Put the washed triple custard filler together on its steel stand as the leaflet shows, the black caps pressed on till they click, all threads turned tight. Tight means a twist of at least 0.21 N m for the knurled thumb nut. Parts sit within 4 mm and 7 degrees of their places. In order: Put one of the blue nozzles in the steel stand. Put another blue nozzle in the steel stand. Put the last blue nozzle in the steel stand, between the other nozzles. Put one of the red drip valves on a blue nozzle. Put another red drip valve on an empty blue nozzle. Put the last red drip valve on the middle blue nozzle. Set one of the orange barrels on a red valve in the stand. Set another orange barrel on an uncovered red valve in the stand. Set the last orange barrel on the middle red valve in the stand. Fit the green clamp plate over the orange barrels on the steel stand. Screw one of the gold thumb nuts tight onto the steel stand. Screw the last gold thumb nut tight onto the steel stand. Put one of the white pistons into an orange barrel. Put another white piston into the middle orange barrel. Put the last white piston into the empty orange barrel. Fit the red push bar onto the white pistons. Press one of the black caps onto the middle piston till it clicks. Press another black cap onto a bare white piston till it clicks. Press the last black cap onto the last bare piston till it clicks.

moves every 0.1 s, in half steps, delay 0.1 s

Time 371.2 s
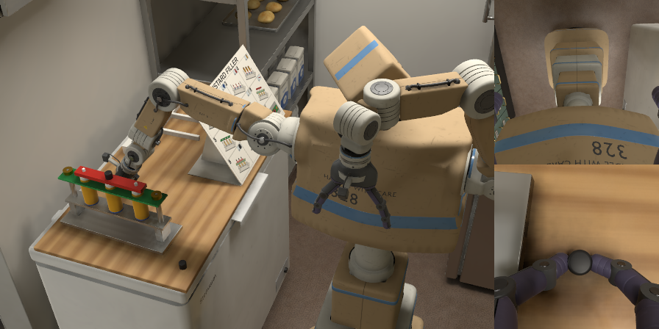C539 R380839645449584521538500593014t500487645i500517646e442731620 L544740501500600500407500536126t500575646i500426647e607681525

R504434501e520454511
R502418500
R500410498
R499408496500502500500
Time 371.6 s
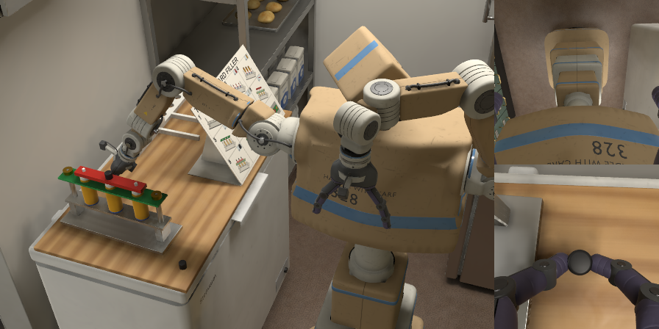C539 R380824644449584521538500593014t500487645i500517646e447719621 L544740501500600500407500536126t500575646i500426647e607681525

R496408491
R492408488500504500500
R489408483500506500500
R485406474500510500500
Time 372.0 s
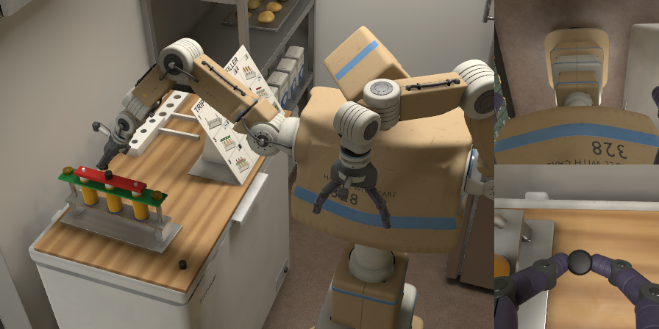C539 R378805642449583522541500591014t500487645i500517646e453706618 L544740501500600500407500536126t500575646i500426647e607681525

R477416462500514500500
R468424450500518500500
R458438438500522500500
R455452433500522500500
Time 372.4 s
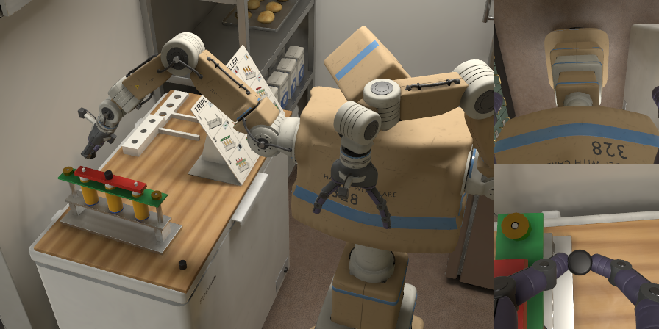C539 R371790632453583528551500586014t500487645i500517646e453701608 L544740501500600500407500536126t500575646i500426647e607681525

R463466443498520500500
R477478462498514500500
R491486484
R501492496
